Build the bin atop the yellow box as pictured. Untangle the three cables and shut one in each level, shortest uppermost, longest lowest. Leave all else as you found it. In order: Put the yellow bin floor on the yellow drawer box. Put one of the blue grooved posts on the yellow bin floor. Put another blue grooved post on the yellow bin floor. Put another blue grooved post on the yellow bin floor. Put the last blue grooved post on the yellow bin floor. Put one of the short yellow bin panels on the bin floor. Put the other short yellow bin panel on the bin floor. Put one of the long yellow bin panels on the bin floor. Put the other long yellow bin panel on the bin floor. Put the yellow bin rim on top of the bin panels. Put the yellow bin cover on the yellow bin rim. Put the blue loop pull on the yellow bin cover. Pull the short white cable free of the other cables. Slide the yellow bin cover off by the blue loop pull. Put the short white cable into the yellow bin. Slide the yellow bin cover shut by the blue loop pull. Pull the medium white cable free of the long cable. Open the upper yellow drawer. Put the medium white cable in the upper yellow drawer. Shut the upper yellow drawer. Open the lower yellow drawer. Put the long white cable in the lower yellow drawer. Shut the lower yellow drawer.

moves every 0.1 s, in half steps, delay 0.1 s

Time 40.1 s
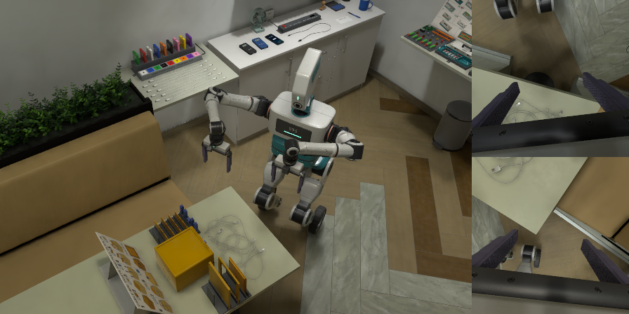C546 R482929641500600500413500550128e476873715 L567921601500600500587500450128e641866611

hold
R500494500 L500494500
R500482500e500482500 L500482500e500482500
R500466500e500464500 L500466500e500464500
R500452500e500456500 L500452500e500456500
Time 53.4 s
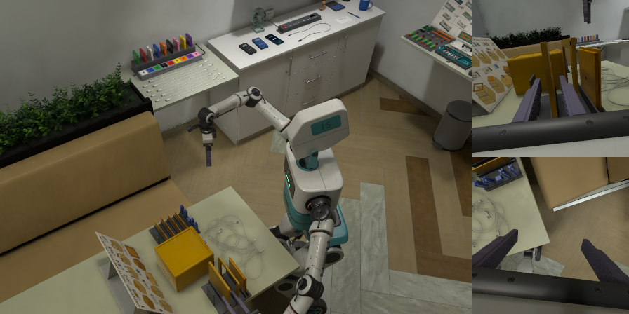C546 R470909640500600500487500599128e525853690 L497950473444500583583500556032e579904458

hold
hold
hold
hold
L500474500
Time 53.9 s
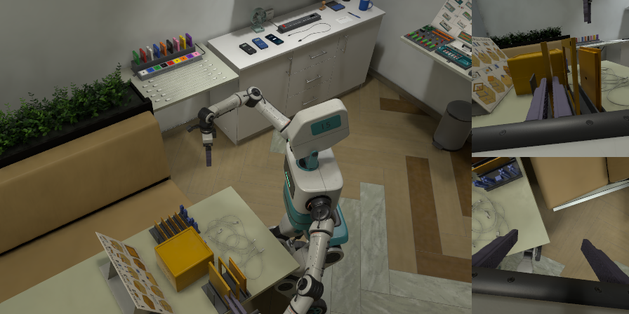C546 R470909640500600500487500599128e525853690 L497950473444500583583500556010e579904458

L500446500
L501432496508502500500
L501430493521502499500
L497430486537504495500e489498506
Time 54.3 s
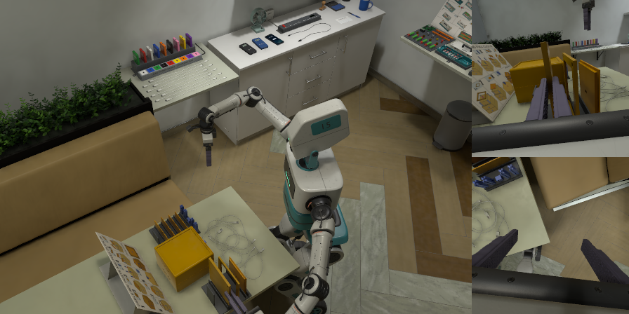C546 R470909640500600500487500599128e525853690 L498938472444495583583495555010e583899456

L494428480547504487500e477506506
L479428476548502478500e482502504
L462430476543500466500
L445440481531494458500
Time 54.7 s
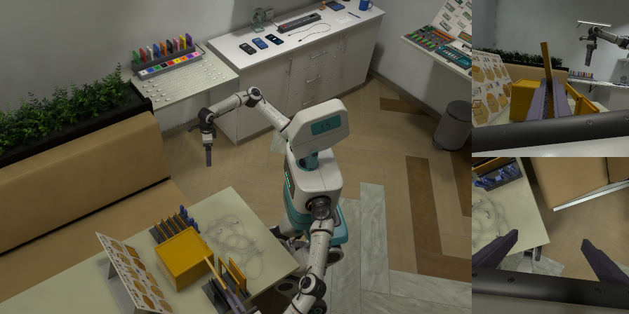C546 R470909640500600500487500599128e525853690 L495924468444478580581468549010e580899456

L434454490520490452500
L429470497513488448500
L429482505512486446500
L431494518513486448500
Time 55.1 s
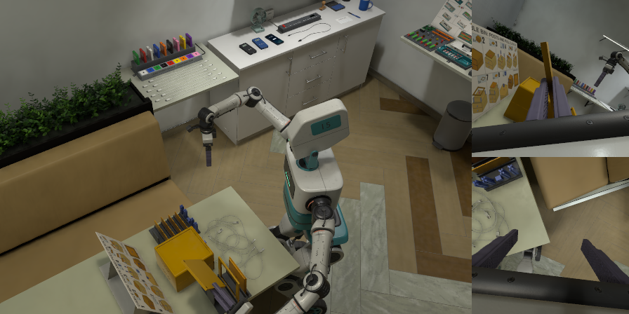C546 R470909640500600500487500599128e525853690 L480915466432490573560435547010e583892455

L435502531516488448500
L442514549523494449500
Re500500500 L453524563528500452500e466482508
L464534578534506458500e455490511
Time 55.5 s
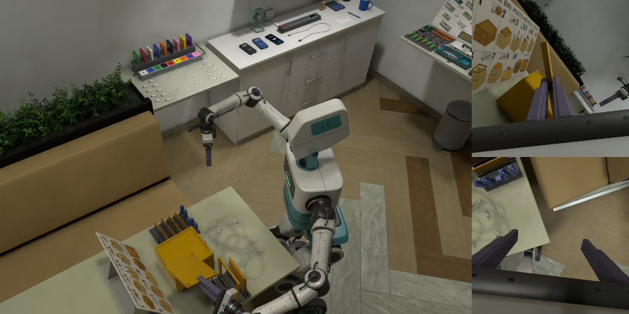C546 R470909640500600500487500599128e525853690 L467917475428508568527412539010e583887455

L476536589538512462500e449504514
L485542593541516468500e445516518
L491538588540518472500
L496524555526512483500
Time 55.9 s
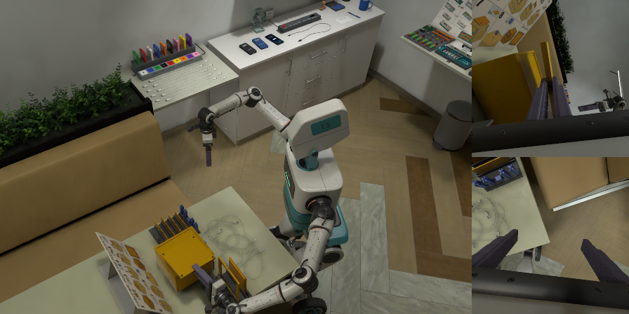C546 R470909640500600500487500599128e525853690 L462925494437506577503401510010e572888458

hold
hold
L501500499
L500504500
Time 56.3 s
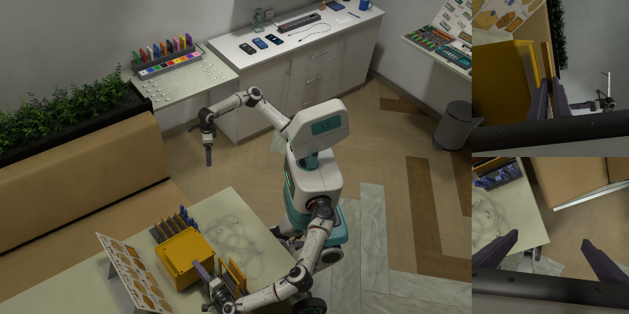C546 R470909640500600500487500599128e525853690 L462927498440503580498400503010e567890460

L499522499
L497540497
L497544497
L499536499
